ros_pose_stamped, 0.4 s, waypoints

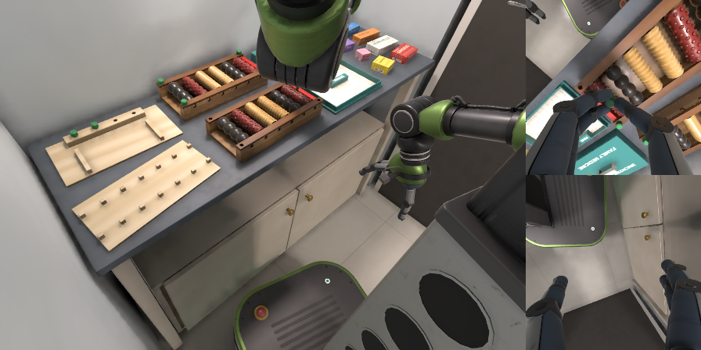R 176 -212 724, 21 2 -98, 97 10 21, 126, tips 0 -75 146, 12 74 147, -12 74 147. L 471 -90 916, 0 1 -100, 49 87 1, 3, tips 0 10 145, 12 -11 146, -12 -11 146. Base. Camera -121 314 1350, 57 -31 -76, -43 -90 5
right_pose: {position: {x: 0.1759, y: -0.2118, z: 0.7243}, orientation: {x: 0.667, y: 0.738, z: 0.079, w: 0.069}}
right_gripper: {position: 0.1261}
right_thumb: {thumb_x: 0.0000, thumb_y: -0.0749, thumb_z: 0.1456}
right_index: {index_x: 0.0115, index_y: 0.0737, index_z: 0.1467}
right_middle: {middle_x: -0.0115, middle_y: 0.0737, middle_z: 0.1467}
left_pose: {position: {x: 0.4710, y: -0.0895, z: 0.9160}, orientation: {x: 0.255, y: 0.967, z: 0.004, w: 0.001}}
left_gripper: {position: 0.0034}
left_thumb: {thumb_x: 0.0000, thumb_y: 0.0095, thumb_z: 0.1448}
left_index: {index_x: 0.0115, index_y: -0.0109, index_z: 0.1461}
left_middle: {middle_x: -0.0115, middle_y: -0.0111, middle_z: 0.1464}
base: {forward: 0.0000, left: 0.0000, turn_left: 0.000}

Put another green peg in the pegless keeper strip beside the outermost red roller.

right_pose: {position: {x: 0.1759, y: -0.2120, z: 0.7243}, orientation: {x: 0.667, y: 0.738, z: 0.079, w: 0.069}}
right_index: {index_x: 0.0115, index_y: 0.0736, index_z: 0.1468}
right_middle: {middle_x: -0.0115, middle_y: 0.0736, middle_z: 0.1468}
left_pose: {position: {x: 0.4528, y: -0.1526, z: 0.9046}, orientation: {x: 0.256, y: 0.967, z: 0.000, w: 0.000}}
left_gripper: {position: 0.0000}
left_thumb: {thumb_x: 0.0000, thumb_y: -0.0016, thumb_z: 0.1398}
left_index: {index_x: 0.0115, index_y: -0.0002, index_z: 0.1414}
left_middle: {middle_x: -0.0115, middle_y: -0.0014, middle_z: 0.1423}
base: {forward: 0.0001, left: 0.0000, turn_left: 0.000}
